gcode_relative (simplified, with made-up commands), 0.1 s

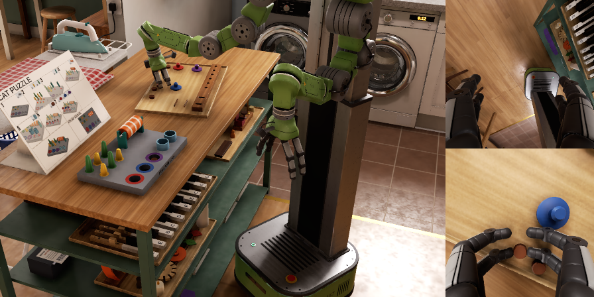R 269 -641 9, -20 6 -98, 29 96 0, 21, tips 18 -19 131, 18 18 130, -18 19 131, -18 -18 131. L 424 309 176, 0 0 -100, 0 -100 0, 126, tips 18 74 147, 18 -74 147, -18 -74 147, -18 74 147. Base. Camera 1307 1260 1016, -49 -69 -53, -82 58 1

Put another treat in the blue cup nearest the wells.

T1 G91 G1 X0.0 Y0.0 Z0.0 A0.0 B0.0 C0.0 S14.0
T1 M100 (thumb) 0.0 1.2 0.0
T1 M100 (index) 0.0 -1.1 0.5
